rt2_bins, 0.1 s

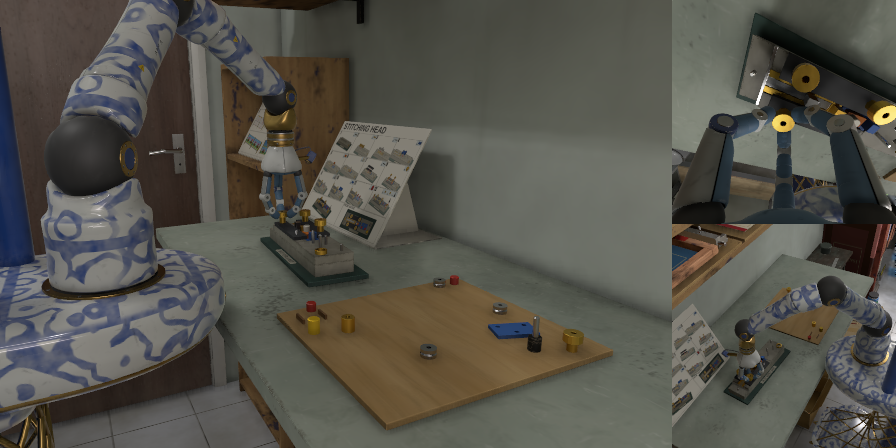R 448 336 89, -1 1 -100, -18 -98 -1, 21, tips 0 -20 146, 16 9 146, -15 9 146. Base. Camera 39 -784 351, 42 87 -24, 90 -44 -1

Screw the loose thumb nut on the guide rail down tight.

0 128 128 128 128 128 137 214 128 127 128 128 128 128 128 128 128 128 128 128
